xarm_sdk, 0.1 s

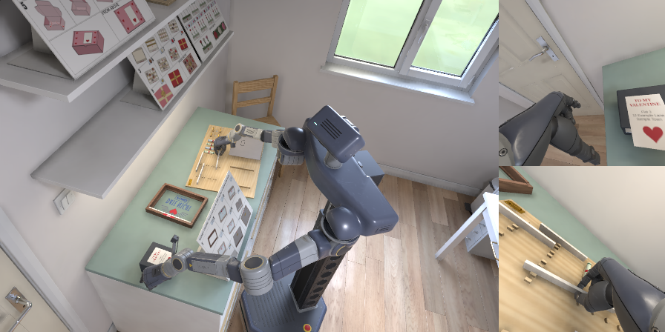R 265 -746 30, 5 -2 -100, 90 -43 5, 0, tips 15 39 124, 17 55 125, 6 44 70, -10 40 62, -21 40 56. L 692 43 143, 1 -14 -99, -100 8 -2, 64, tips 15 7 125, 15 -101 125, 6 -44 74, -9 -40 66, -21 -40 60. Base. Camera 611 697 1422, -25 -66 -70, -96 27 9
right.set_servo_cartesian([264.5, -746.1, 30.5, 176.9, -0.1, 64.8])
right.set_gripper_position(0)
right.move_thumb(14.9, 39.1, 124.1)
right.move_index(16.7, 55.4, 125.1)
right.move_middle(6.4, 43.7, 70.2)
right.move_ring(-9.9, 40.1, 62.0)
right.move_little(-20.9, 39.7, 56.1)
left.set_servo_cartesian([691.9, 42.8, 143.2, -179.0, -7.9, -94.5])
left.set_gripper_position(567)
left.move_thumb(15.0, 6.9, 124.6)
left.move_index(15.2, -100.7, 125.3)
left.move_middle(6.3, -43.6, 74.3)
left.move_ring(-9.5, -40.3, 66.5)
left.move_little(-21.2, -39.5, 59.6)
base.move(0.0, 0.0, 0.0)

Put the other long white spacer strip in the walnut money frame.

right.set_servo_cartesian([264.5, -746.0, 30.7, 176.9, -0.1, 64.8])
right.set_gripper_position(2)
right.move_thumb(16.2, 47.1, 121.2)
right.move_index(18.0, 46.8, 122.1)
right.move_middle(6.4, 43.7, 67.2)
right.move_ring(-9.9, 40.1, 59.0)
right.move_little(-20.9, 39.7, 54.1)
left.set_servo_cartesian([691.7, 42.9, 143.3, -179.0, -7.9, -94.5])
left.set_gripper_position(563)
left.move_thumb(15.7, 6.9, 124.3)
left.move_index(15.2, -100.7, 125.5)
left.move_middle(6.3, -43.7, 74.6)
left.move_little(-21.1, -39.6, 59.7)
